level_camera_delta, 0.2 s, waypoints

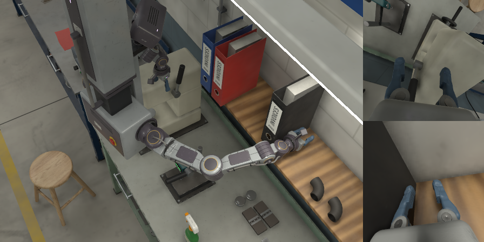R 509 1405 975, 77 26 59, 61 1 -80, 36. L -99 1506 1344, 0 100 0, -68 0 74, 72. Base. Camera 2021, 0 80 60, 100 0 0

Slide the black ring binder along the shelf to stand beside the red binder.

R480500530500501500501 L500500500500500500500 B500500501
